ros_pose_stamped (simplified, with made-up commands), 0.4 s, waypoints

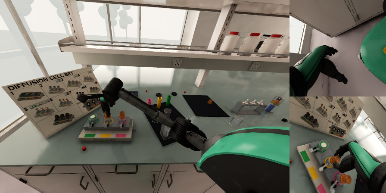R 549 -98 978, 0 4 -100, 100 4 0, 19, tips 15 30 124, 24 64 125, 6 64 125, -10 42 56, -22 42 51. L 131 312 419, -13 16 -98, -99 7 14, 96, tips 15 12 123, 21 -106 124, 4 -106 125, -13 -107 122, -28 -104 102. Base. Head -32 28. Camera 122 -48 1344, 70 -47 -54, -53 -85 5
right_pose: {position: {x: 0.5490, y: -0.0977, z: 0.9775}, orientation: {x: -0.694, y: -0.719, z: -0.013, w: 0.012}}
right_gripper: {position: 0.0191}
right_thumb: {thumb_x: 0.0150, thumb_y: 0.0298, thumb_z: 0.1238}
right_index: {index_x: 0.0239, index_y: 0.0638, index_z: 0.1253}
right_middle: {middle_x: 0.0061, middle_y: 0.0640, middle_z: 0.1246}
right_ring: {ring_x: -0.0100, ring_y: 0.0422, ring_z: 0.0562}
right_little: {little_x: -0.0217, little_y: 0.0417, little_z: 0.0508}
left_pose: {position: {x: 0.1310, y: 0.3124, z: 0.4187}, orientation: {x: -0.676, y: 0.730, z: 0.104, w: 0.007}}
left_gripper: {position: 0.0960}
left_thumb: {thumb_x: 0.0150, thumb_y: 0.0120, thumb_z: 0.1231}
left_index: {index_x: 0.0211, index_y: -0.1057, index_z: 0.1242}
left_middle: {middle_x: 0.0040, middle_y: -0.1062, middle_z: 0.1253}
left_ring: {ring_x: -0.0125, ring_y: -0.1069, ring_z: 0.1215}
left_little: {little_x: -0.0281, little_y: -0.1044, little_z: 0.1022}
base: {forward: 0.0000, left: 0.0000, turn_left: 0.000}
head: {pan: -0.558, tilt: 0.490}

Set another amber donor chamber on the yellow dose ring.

right_pose: {position: {x: 0.5494, y: -0.0970, z: 0.9756}, orientation: {x: -0.694, y: -0.719, z: -0.013, w: 0.012}}
right_gripper: {position: 0.0041}
right_thumb: {thumb_x: 0.0160, thumb_y: 0.0389, thumb_z: 0.1213}
right_index: {index_x: 0.0228, index_y: 0.0582, index_z: 0.1240}
right_middle: {middle_x: 0.0060, middle_y: 0.0607, middle_z: 0.1235}
right_ring: {ring_x: -0.0104, ring_y: 0.0417, ring_z: 0.0567}
right_little: {little_x: -0.0213, little_y: 0.0417, little_z: 0.0507}
left_pose: {position: {x: 0.1311, y: 0.3123, z: 0.4187}, orientation: {x: -0.676, y: 0.730, z: 0.104, w: 0.007}}
